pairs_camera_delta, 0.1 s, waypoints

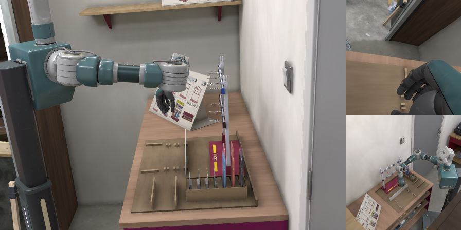R -19 -22 1877, 25 94 25, -81 5 59, 25, tips 15 27 125, 21 66 125, 4 67 125, -12 67 122, -27 69 109. Base. Camera 903, -8 -93 -36

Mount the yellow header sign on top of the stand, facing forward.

position x=+7 y=+15 z=+6 rotation rx=-0.4 ry=-5.2 rz=-2.2 grip=-1 thumb thumb_x=-1 thumb_y=+1 thumb_z=-1 index index_x=+0 index_y=+0 index_z=+0 middle middle_x=+0 middle_y=+0 middle_z=+0 ring ring_x=+0 ring_y=+0 ring_z=+0 little little_x=+0 little_y=+0 little_z=+0 | base forward=+0 left=+1 turn_left=+0.0
